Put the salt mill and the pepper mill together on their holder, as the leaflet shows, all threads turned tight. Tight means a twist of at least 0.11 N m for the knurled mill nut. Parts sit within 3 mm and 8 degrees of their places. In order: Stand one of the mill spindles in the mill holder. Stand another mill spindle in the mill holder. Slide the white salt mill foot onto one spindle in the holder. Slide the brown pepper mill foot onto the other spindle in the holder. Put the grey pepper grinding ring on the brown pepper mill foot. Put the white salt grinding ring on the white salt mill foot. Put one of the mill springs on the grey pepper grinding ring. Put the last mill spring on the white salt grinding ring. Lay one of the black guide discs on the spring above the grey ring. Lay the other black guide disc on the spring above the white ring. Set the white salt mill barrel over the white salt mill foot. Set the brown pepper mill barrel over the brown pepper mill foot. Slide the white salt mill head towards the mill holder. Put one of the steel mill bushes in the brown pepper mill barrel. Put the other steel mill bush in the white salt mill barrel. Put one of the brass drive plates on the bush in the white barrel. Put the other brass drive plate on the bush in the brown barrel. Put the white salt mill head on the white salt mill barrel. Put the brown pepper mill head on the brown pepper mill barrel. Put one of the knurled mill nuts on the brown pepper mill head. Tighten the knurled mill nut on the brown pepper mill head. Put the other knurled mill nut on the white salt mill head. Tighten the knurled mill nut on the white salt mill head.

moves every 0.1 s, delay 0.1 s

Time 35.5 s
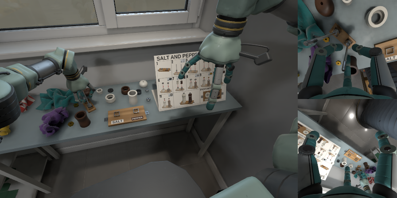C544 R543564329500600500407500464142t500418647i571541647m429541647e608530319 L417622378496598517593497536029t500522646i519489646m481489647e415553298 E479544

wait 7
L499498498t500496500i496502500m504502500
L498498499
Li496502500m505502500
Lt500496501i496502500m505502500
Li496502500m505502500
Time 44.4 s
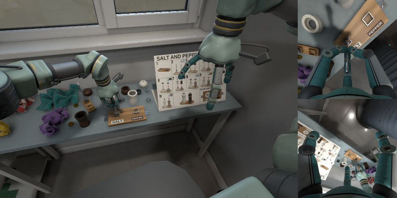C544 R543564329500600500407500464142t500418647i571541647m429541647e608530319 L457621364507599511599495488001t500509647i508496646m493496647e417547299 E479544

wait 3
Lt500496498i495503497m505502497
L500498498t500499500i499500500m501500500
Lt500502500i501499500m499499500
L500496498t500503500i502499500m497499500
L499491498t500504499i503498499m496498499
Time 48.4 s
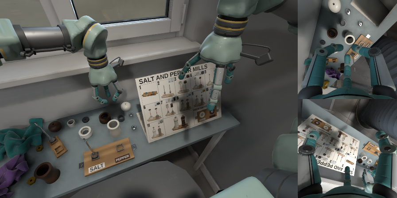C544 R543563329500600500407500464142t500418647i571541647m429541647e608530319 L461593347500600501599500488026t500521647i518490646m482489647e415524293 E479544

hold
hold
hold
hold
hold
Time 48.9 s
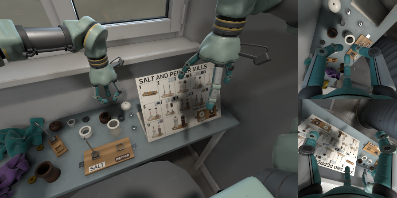C544 R543564329500600499407500464142t500418647i571541647m429541647e608530319 L461594347501600500599500488026t500521647i518490646m482489647e416525293 E479544

hold
hold
hold
L491499496t500502500i502499501m498499500
L481499493t500507500i506496501m494497500
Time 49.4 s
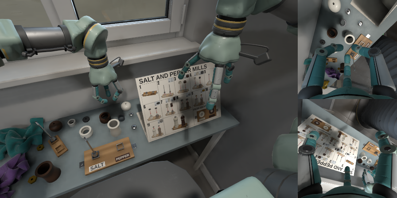C544 R543564329500600500407500464142t500418647i571541647m429541647e608530319 L461594347501600500599500488026t500521647i518490646m482489647e415525293 E479544

L462499488500501500500
L447499483i505497500
L436499480500502500500
L432499479
L431499479
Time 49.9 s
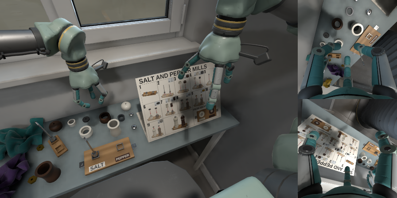C544 R543564329500600500407500464142t500418647i571541647m429541647e608530319 L441594341501600501599499487039t500528647i524486647m476486647e400524284 E479544

L431499478500501500500
L431500478500502501500
L431500478
L430500478499502501500
L431500479
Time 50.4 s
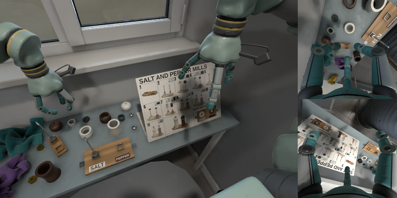C544 R543564330500600500407500464142t500418647i571541647m429541647e608530319 L413594333500600501599500485040t500528647i524486647m476486647e384524269 E479544

L434504480499502500500
L441509482
L459514486
L477517491
L492513496
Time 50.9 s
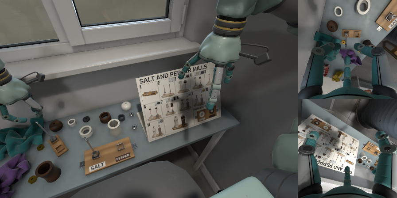C544 R543564330500600500407500464142t500418647i571541647m429541647e608530320 L393598327500600500599499483040t500528647i524486647m476486647e375527260 E479544

hold
hold
hold
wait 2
L500499499
hold
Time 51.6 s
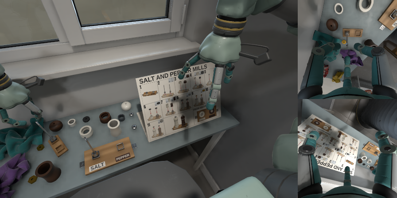C544 R543564330500600500407500464142t500418647i571541647m429541647e608530320 L392600327500600500599500483040t500528647i524486647m476486647e375528259 E479544

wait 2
L500506499t500496500i496502500m504502500
L500515499501500500500t500495500i495503500m505503500
L500531498t500495500
L500543499t500495500i495503500m505503500
L500547498t500495500i495503500m505503500
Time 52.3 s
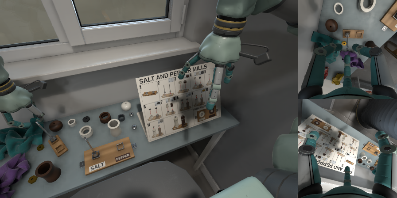C544 R543564330500600500407500464142t500418647i571541647m429541647e608530320 L392608327500600500599500483029t500522647i519489647m481489647e374533260 E479544

L500543499t500495500i495503500m505503500
L500533499t500495500i495503500m505503500
L500522498t500495500i495503500m505503500
L500512498t500495500i495503500m505503500
Lt500495500i495503500m505503500
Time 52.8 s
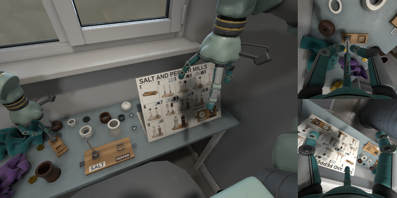C544 R543564330500600500407500464142t500418647i571541647m429541647e608530319 L392622327500600500599500483013t500514647i512493647m488493647e373541262 E479544

L500501499t500495500i495503500m505503500
Lt500495500i495503500m505503500
Lt500495500i495503499m505503499
Lt500498499i497502498m503502498
Lt500495496i492505494m508505494
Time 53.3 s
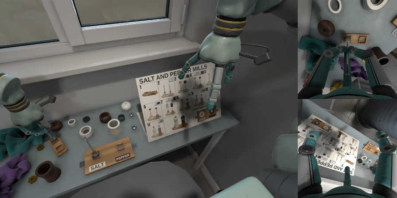C544 R543564330500600500407500464142t500418647i571541647m429541647e608530320 L392622327500600500599500483003t500510647i508495648m492496648e373541262 E479544

Lt500491494i487508491m513508491
Lt500489494i486508491m514508491
hold
hold
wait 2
L501498499
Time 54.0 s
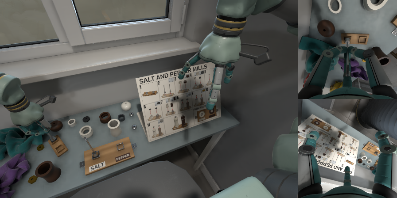C544 R543564330500600500407500464142t500418647i571541647m429541647e608530319 L392622327500600500599500483001t500509646i507496646m493496646e373541262 E479544

hold
hold
L501488499500501500500
L504478498499502500500
L519469496499505497500
L539467494498509495500
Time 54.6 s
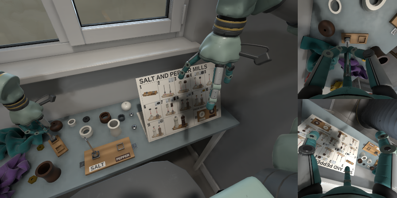C544 R543564330500600500407500464142t500418647i571541647m429541647e608530319 L394617327501600500598499481000t500509646i507496646m493496646e374538262 E479544

L556471491497512493500
L566477490497513492500
L571481489497513491500
L573483489497513491500
L573485489498513491500
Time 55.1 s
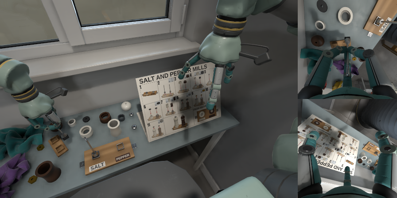C544 R543564330500600500407500464142t500418647i571541647m429541647e608530320 L416609324510599496594489466000t500509646i507496646m493496646e378534267 E479544

L573488489498512491500
L573491489498512491500
L573494488498512490500
L572498489499513490500e526507528
L568502489500512490500
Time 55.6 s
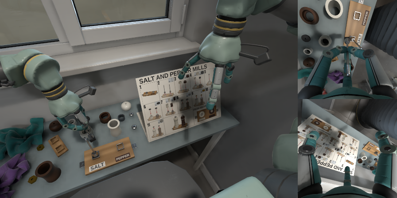C544 R543564330500600500407500464142t500418647i571541647m429541647e608530319 L446605320521597490584477451000t500509646i507496646m493496646e387535277 E479544

L550510492500510492500
L531516494500507494500
L513515496
Li488508492
hold
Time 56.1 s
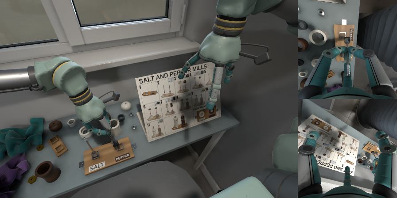C544 R543564329500600500407500464142t500418647i571541647m429541647e608530319 L462609318528595487576470442000t500509646i507496646m493496646e391539283 E479544

hold
hold
hold
hold
hold
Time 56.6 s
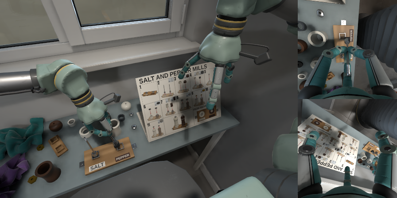C544 R543564330500600500407500464142t500418647i571541647m429541647e608530319 L463610318528595487576470442001t500509646i507496646m493496646e391540283 E479544

hold
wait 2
L501506505501502498500
L501514510501504497500
L501521511501504497500
L501523508
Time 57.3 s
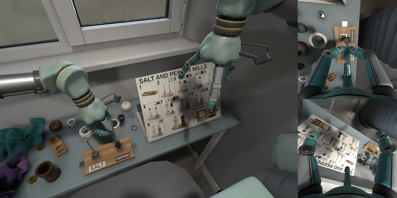C544 R543564330500600500407500464142t500418647i571541647m429541647e608530320 L463614320530595487573469439001t500509646i507496646m493496646e392543284 E479544

L501519504
L500512501
hold
L499501499
L498500499
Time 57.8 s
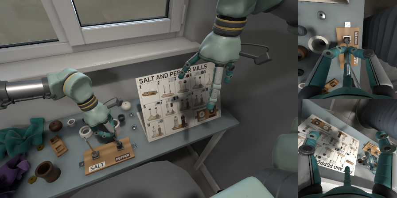C544 R543564329500600500407500464142t500418647i571541647m429541647e608530319 L463619322530594487572468439001t500509646i507496646m493496646e393547285 E479544

hold
L497499500
L497499500
L498500499
L500502498501501501500
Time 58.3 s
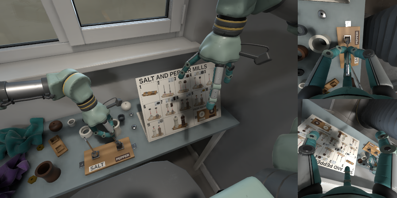C544 R543564329500600500407500464142t500418647i571541647m429541647e608530319 L462619322530594487572468439001t500509646i507496646m493496646e393547285 E479544

L504502496503501505500
L507502495504500508500
L507500496504500508500
hold
hold
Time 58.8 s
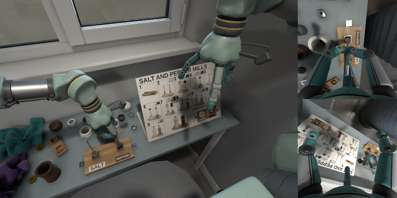C544 R543564329500600500407500464142t500418647i571541647m429541647e608530319 L464620321523597491574477437001t500509646i507496646m493496646e396544287 E479544

hold
hold
hold
hold
L505499496502500505500t500489494m512508492
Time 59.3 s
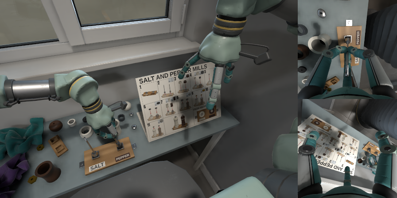C544 R543564329500600500407500464142t500418647i571541647m429541647e608530319 L464620321522597491574477437001t500509646i507496646m493496646e396544287 E479544

L510500493505500510500
L514500491506500514500
L515501492507500515500
L511501493505500512500
L507500496504500508500
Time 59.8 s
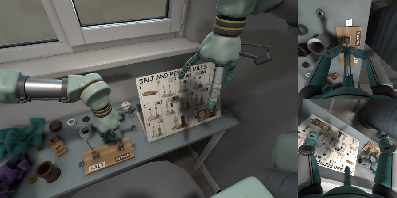C544 R543564329500600500407500464142t500418647i571541647m429541647e608530319 L468621319506600498577494436001t500509646i507496646m493497646e405538292 E479544

L502500497
hold
hold
hold
hold
hold
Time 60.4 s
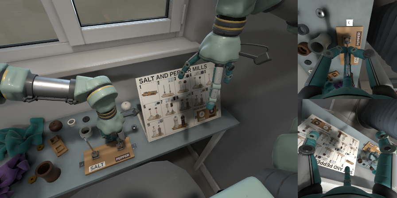C544 R543564330500600500407500464142t500418647i571541647m429541647e608530320 L469621319503600499577498436000t500509646i507496646m493497646e407537293 E479544

hold
Li489509493
L499500498
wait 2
Lt500494497i494504496m506504496
L499499499t500500501i499500500m500500501
L499498499t500502500i501499500m499499500
L499497499t500503500i502499500m498499500
L500491499t500503499i503498499m497498499
L500481499t500508500i508496500m492495500
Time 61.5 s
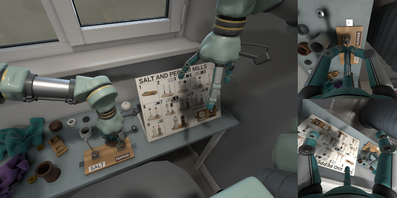C544 R543564330500600500407500464142t500418647i571541647m429541647e608530320 L469621319503600499577498436006t500512647i509495647m491496647e407537293 E479544

L500463498t500515500i514492500m485491500
L499448498t500522500i520488500m480488500
L497436499t500526500i523486500m476486500
L492435501501500502500t500520500i520488500m480488500
L478454507504500505500t500512500
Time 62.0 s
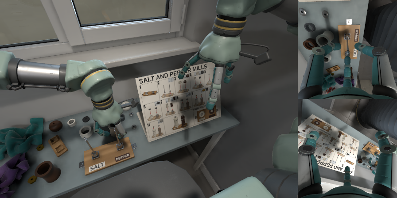C544 R543564329500600500407500464142t500418647i571541647m429541647e608530319 L468604319503600500577498436057t500538647i531482647m469482647e406524288 E479544

L463480513507500509500
L453509516508500511500m498499500
L450529518509500512500
L450540518509500512500
L451544518510500512500
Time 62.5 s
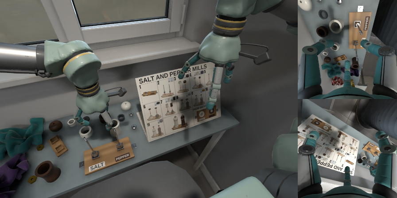C544 R543564330500600500407500464142t500418647i571541647m429541647e608530320 L453602325490599509576513437076t500546647i540477646m460477646e402521284 E479544

L451545517510500512500
L452545516510500512500
L456547515509500511500
L462546513508501509500
L474539508505501506500
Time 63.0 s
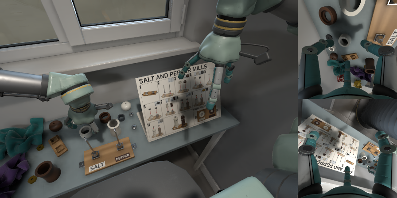C544 R543564330500600500407500464142t500418647i571541647m429541647e608530320 L434620333474594521573533440076t500546647i540477646m460477646e398530286 E479544

L485530504
L494517501
hold
hold
hold
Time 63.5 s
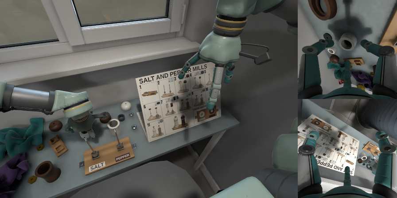C544 R543564329500600500407500464142t500418647i571541647m429541647e608530319 L428630335471593524571538440076t500546647i540477646m460477646e398536287 E479544

hold
Lt500493500m499499500
hold
Lt500493500
Lt500493500
Lt500493500
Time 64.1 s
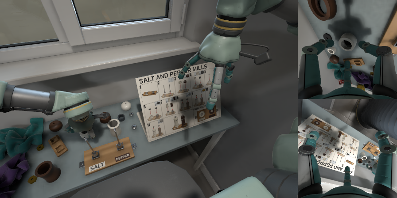C544 R543564330500600500407500464142t500418647i571541647m429541647e608530319 L429630335471593524571538440072t500538647i540477646m460476646e398536287 E479544

Lt500493500
Lt500493500
hold
hold
hold
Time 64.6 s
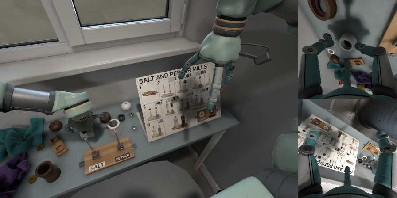C544 R543564330500600500407500464142t500418647i571541647m429541647e608530319 L429630335471593524571538440065t500528647i540477646m459476646e398536287 E479544

hold
L500505499
L500512500501499500500
L500521500
L499526500
L499524499
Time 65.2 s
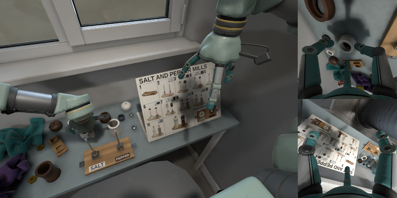C544 R543564330500600500407500464142t500418647i571541647m429541647e608530319 L429635335471592525571538441065t500528647i540477646m459476646e399540288 E479544

L499518498
hold
hold
L500500499
Lt500501500
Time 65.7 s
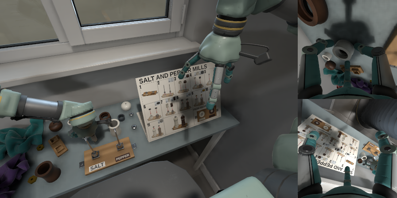C544 R543564330500600500407500464142t500418647i571541647m429541647e608530320 L428641335471592525571538441065t500527646i540477646m459476646e399544289 E479544

Lt500502500
Lt500503500
Lt500502501i491505500m510506500
Lt500503501
Lt500503502
Lt500504502
Li495503500m505502500
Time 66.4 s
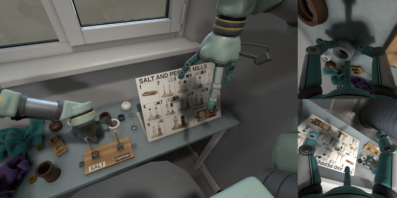C544 R543564330500600500407500464142t500418647i571541647m429541647e608530320 L429641335471592525571538441054t500528647i534481647m467482647e399544289 E479544

Li492503500m506502500
Lt500505502i490504500m508502500
Lt500505501i488504498m510502498
Li487503498m512502498
Lt500504500i487502496m514502496
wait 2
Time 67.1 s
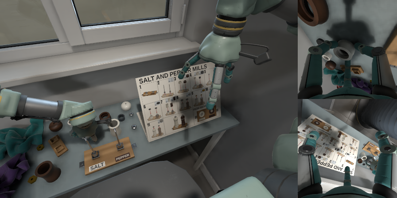C544 R543564330500600500407500464142t500418647i571541647m429541647e608530320 L428640335471592525571538441053t500529647i532483647m467482647e399544289 E479544

hold
hold
L500492498500501500500
L500482499
L499463499t500498500i498499500m502499500
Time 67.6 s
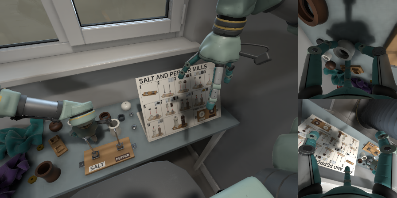C544 R543564330500600500407500464142t500418647i571541647m429541647e608530319 L429638335471592525571538441054t500532647i532483647m468483647e399542289 E479544

L499446499i497498499m503499499
L501435496i496498498m504499499
L504431492t500499500i494499498m507499499
L510433484i492500497m509500498
L516438475i490502498m510501498
